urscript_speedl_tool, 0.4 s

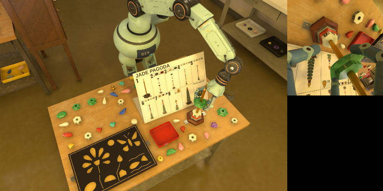R 298 895 627, -40 89 -20, -80 -45 -40, 63, tips 0 -39 142, 34 20 142, -35 20 142. Base. Camera 1029, -1 79 61, 100 2 0

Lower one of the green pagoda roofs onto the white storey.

speedl(in_tool([0.000, -0.045, 0.088, 0.00, 0.00, 0.00]), a=5)
rq_move(146)
set_thumb([0.000, 0.000, 0.000])
set_index([0.000, 0.000, 0.000])
set_middle([0.000, 0.000, 0.000])
set_base([0.000, 0.000, 0.000])
